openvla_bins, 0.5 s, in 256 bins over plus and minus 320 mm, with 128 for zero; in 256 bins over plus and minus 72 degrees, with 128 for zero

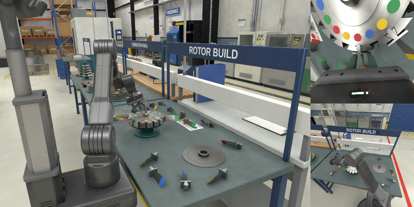R -110 55 1504, 26 89 38, -88 38 -28, 30. Base. Camera 593, -3 -96 -29

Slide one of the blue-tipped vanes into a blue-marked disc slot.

129 96 119 128 128 128 70 128 128 128
